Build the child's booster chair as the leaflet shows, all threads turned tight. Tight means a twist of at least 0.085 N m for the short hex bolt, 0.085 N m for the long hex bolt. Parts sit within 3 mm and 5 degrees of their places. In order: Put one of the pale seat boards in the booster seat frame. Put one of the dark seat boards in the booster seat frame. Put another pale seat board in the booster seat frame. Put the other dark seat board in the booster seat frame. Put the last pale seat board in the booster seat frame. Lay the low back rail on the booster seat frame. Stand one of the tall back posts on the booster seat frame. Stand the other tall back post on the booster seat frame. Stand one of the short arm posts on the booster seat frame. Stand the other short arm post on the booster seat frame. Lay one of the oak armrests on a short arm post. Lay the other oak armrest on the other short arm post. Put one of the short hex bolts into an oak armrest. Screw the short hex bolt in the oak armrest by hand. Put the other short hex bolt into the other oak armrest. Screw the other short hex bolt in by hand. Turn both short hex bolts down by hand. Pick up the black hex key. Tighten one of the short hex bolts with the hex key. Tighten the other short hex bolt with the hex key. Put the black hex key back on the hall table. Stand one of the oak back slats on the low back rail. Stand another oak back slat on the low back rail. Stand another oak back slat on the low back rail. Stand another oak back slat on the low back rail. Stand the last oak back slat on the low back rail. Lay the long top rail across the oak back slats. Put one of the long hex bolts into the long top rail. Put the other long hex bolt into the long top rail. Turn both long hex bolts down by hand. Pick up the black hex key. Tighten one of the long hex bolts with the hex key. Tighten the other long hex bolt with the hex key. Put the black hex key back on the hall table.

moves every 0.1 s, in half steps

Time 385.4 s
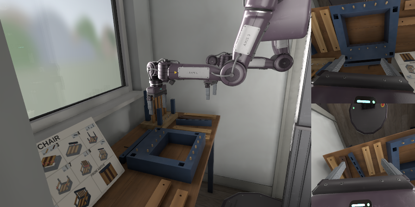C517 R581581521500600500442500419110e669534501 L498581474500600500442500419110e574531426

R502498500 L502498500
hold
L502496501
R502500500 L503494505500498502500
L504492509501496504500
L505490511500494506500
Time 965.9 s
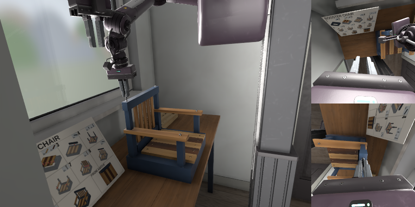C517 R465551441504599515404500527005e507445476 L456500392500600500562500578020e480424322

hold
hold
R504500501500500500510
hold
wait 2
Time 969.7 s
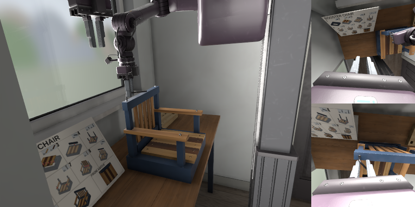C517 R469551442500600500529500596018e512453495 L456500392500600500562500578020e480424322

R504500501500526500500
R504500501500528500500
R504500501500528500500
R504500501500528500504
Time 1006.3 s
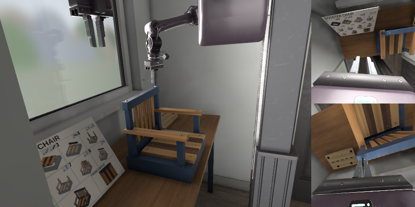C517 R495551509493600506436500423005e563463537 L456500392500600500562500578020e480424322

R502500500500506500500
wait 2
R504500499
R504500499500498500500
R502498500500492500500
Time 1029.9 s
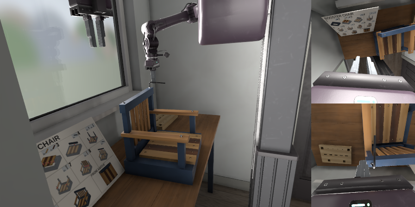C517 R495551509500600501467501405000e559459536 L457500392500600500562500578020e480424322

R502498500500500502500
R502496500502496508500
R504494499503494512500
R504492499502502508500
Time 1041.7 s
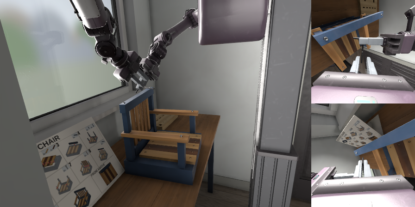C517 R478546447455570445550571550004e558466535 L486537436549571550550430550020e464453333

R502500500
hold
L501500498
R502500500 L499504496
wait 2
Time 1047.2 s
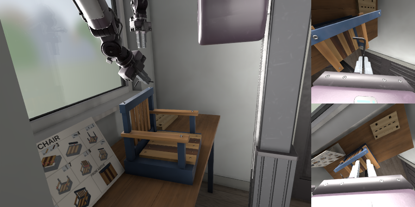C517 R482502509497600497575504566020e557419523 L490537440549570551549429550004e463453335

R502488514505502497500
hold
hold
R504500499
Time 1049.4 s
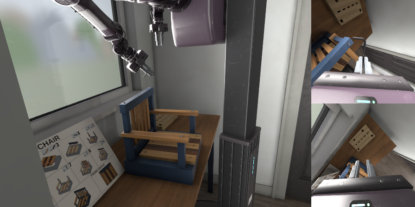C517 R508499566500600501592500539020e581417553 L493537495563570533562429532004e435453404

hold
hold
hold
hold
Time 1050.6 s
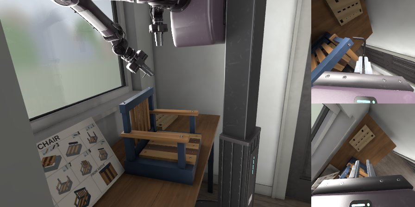C517 R508500568500600500592500538020e581417553 L493537497563570533562429532004e434453405

L480510485499512513500
L468520479498518517500
L461526475499522521500
L456530474498524523500
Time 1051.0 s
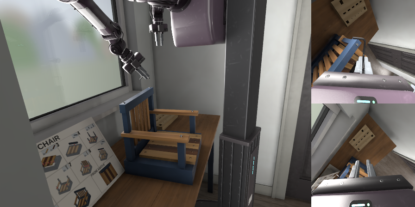C517 R508499567500600500592500538020e581417553 L486541493558578525574438524004e435450408

L452530473498524525500
L452530473498526525500e502496522
L452530473498526525500e502498522
L453530471496526526500e498502517
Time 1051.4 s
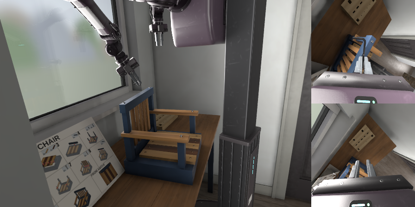C517 R508500568500600500592500538020e581417553 L475548487546588514588453509004e435448412

L451528471499524527500e500504516
L452532473498524525500e500502516
L450532475498524525500e500510516
L452536475498526525500e500520516
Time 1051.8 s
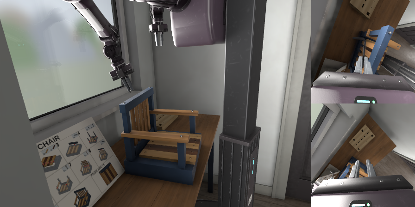C517 R508500567500600500592500538020e581417553 L465554482531595506595469494004e435449414

L452542473498526525500e500524515
L450552474498524525500e498524515
L452562473498524525500e498532517
Re492502500 L455576478498522523500e499556511
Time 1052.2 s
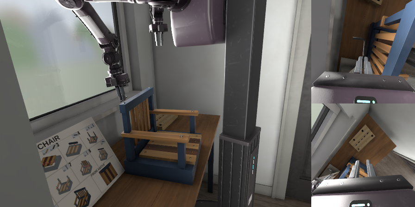C517 R508499567500600500592500538020e581417553 L452567476511599500596489473004e435454416

L462588481499520521500e502570514
L474596486500514515500e505570513
L485598491500508508500e509570520
L495598495e515568525
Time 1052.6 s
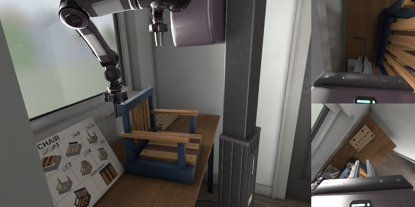C517 R508500567500600500592500538020e581417553 L445588473500600498593499462004e436470419

L500598498502500501500e518564530
L502600500e523570527
L504600499e531578523
L503598497e536576528
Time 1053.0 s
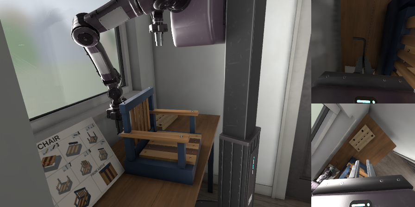C517 R508500568500600500592500538020e581417553 L445611473500600498593499462004e441486425

L501598498
L501594498
L502584500
L500562500500500502500
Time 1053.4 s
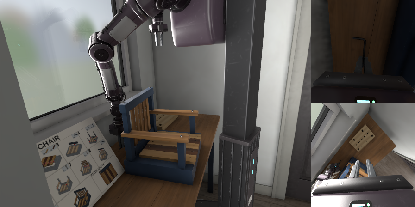C517 R508500567500600500592500538020e581417553 L445630473500600498593499462004e451501432

L500540500
L500518498
L501504498
hold
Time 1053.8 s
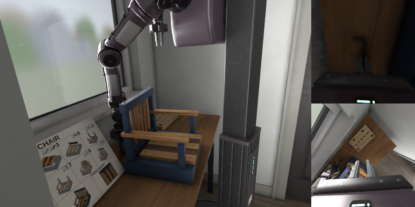C517 R508500568500600500592500538020e581417553 L445638473499600498593500462004e456505434

hold
hold
hold
hold
L501496498
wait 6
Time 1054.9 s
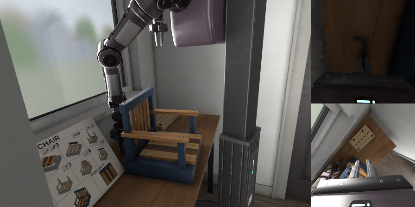C517 R508500568500600500592500538020e581417553 L445638473499600498593500462004e456505434

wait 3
L500504498502500500500
L500508498
L501508498502500500500
L501508498502500500500
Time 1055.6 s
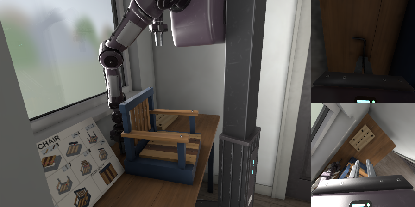C517 R508500568500600500592500538020e581417553 L445639474500600499593500462004e457506435

L501508498
L500506498502500500500
hold
L501496498500500500500
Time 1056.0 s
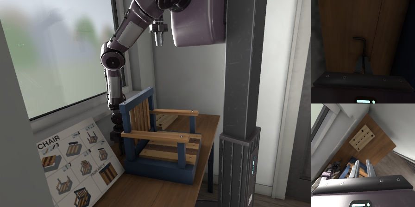C517 R508499567500600500592500538020e581417553 L445641473500600500593500462004e458507435

hold
hold
hold
hold
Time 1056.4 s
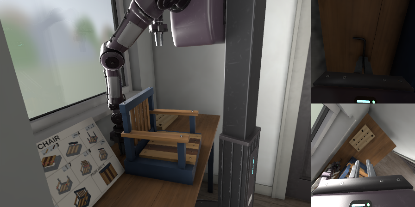C517 R508500568500600500592500538020e581417553 L445641473500600500593500462004e458507435

hold
L501494498500500500518
hold
hold
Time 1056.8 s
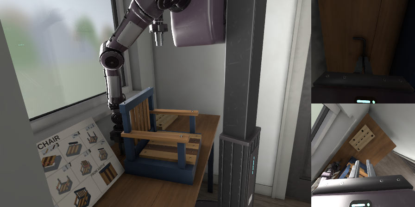C517 R508499568500600500592500538020e581417553 L445640473500600500593500462004e457507434

hold
hold
hold
L501492498
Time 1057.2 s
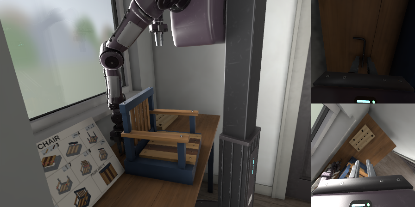C517 R508500568500600500592500538020e581417553 L445640473500600500593500462022e457507434

L501474498
L500454498
L501438498
L501426498
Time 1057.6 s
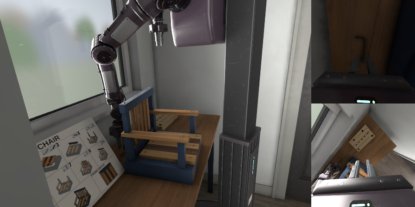C517 R508500568500600500592500538020e581417553 L445631473500600500593500462022e450500430

L502412500
L502402500
L501400498
L501400498
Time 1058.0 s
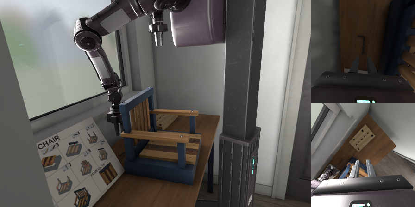C517 R508500567500600500592500538020e581417553 L445613473500600500593500462022e440486422

L501400498
L501400498
L501402498
L502402500
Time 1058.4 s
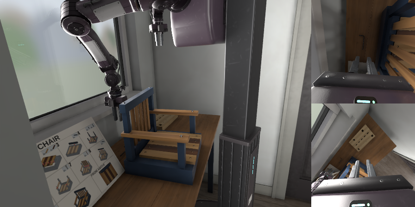C517 R508500567500600500592500538020e581417553 L445588473500600500593500462022e436473415

L502402500
L501400498
L501400498e496450484
L501400498
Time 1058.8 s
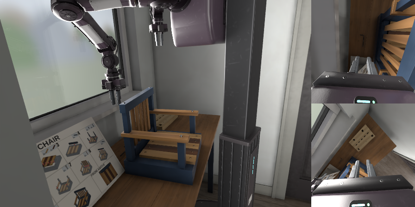C517 R508500567500600500592500538020e581417553 L445566473500600500593500462022e434462408

L502400500
L502402500e502452491
L502406500e506432499
L502418500e509430502
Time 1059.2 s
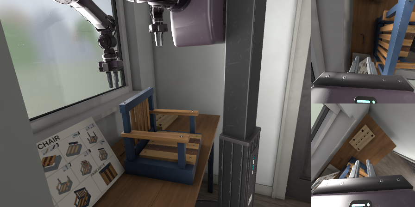C517 R508500567500600500592500538020e581417553 L445545473500600500593500462022e435450405

L501438498e507450502
L503460497e505470505
L501482498
hold
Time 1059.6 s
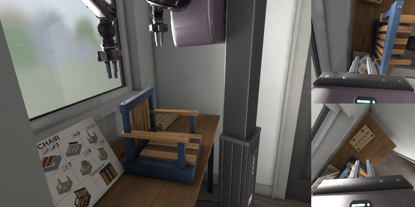C517 R508499567500600500592500538020e581417553 L445535473500600500593500462022e436442404

hold
L502500500
hold
hold
L504500499
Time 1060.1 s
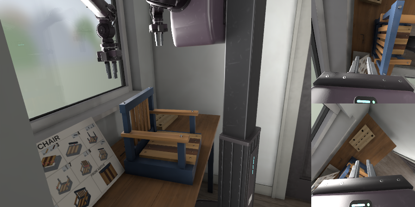C517 R508500567500600500592500538020e581417553 L445535473500600500593500462022e436442404

hold
L504500499
hold
hold
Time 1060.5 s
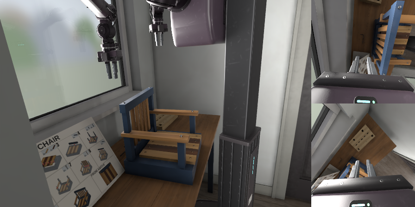C517 R508500567500600500592500538020e581417553 L445535474500600500593500462022e436442404

hold
hold
hold
hold
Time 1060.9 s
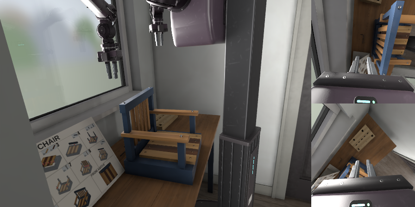C517 R508500567500600500592500538020e581417553 L445535474500600500593500462022e436442404

done
